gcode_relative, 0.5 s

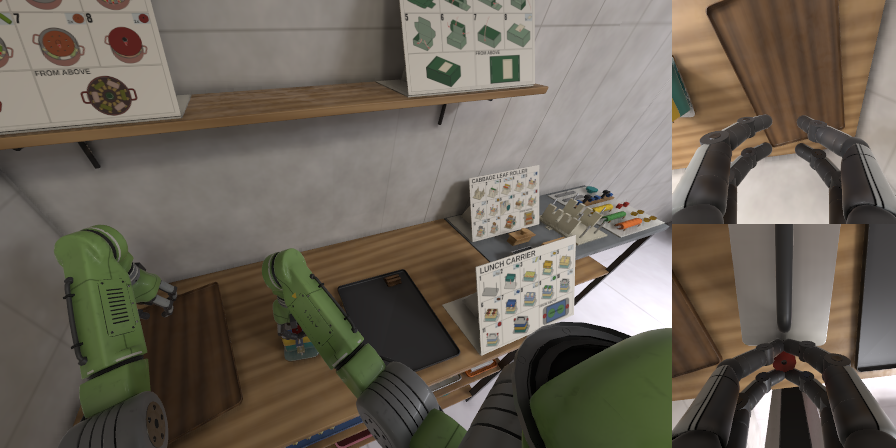R 468 -35 1020, 0 0 -100, -13 -99 0, 0, tips 19 -6 146, 18 6 146, -18 7 146, -18 -6 146. L 592 291 1110, 17 3 -99, 16 99 6, 27, tips 18 21 147, 18 -21 147, -18 -22 147, -18 22 147. Base. Camera 114 -26 1683, 72 -25 -64, -32 -95 0

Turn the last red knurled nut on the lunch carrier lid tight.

T1 G91 G1 X0.4 Y0.2 Z0.1 A-0.3 B0.1 C-56.7 S0.0
T1 M100 (thumb) 0.6 2.5 -1.8
T1 M100 (index) 0.0 -4.3 -2.2
T1 M100 (middle) 0.0 -5.0 -2.9
T1 M100 (ring) 0.0 5.0 -2.5
T2 G91 G1 X0.0 Y0.0 Z0.0 A0.0 B0.0 C0.0 S27.1
